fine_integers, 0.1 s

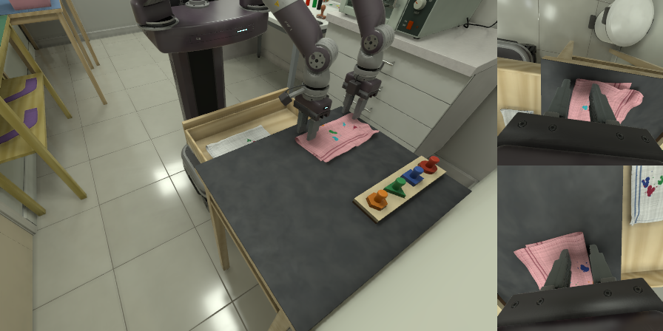R 558 55 807, 6 0 -100, -100 0 -6, 34. L 556 259 806, 5 -1 -100, 100 -1 5, 34. Base. Camera 922 -390 1256, -56 37 -74, 53 85 2
55820,5548,80725,-21856,21887,-653,3359,55574,25908,80647,21992,21835,488,3407,0,0,0

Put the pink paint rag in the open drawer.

55744,5400,80718,-21857,21890,-655,3359,55551,25830,80720,21993,21836,492,3407,-3,9,0
